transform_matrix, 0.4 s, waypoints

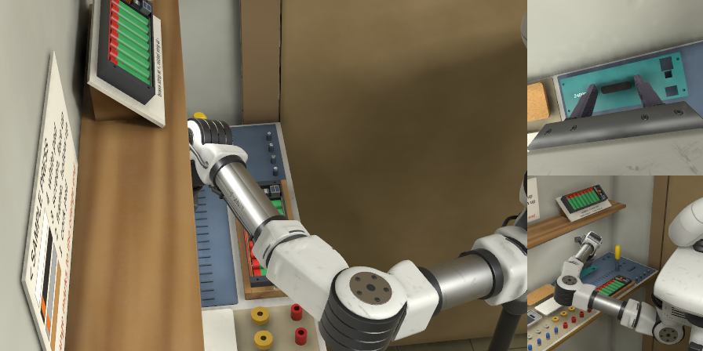R 794 -293 35, 49 -10 -87, -21 -98 0, 66. Camera 899 635 1021, -23 -69 -68, -95 32 0
matrix: 0.846 -0.212 0.488 0.794 -0.185 -0.977 -0.104 -0.293 0.499 -0.003 -0.866 0.035; gripper: 0.066

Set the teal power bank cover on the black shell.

matrix: 0.846 -0.213 0.488 0.794 -0.186 -0.977 -0.104 -0.293 0.499 -0.003 -0.866 0.032; gripper: 0.044
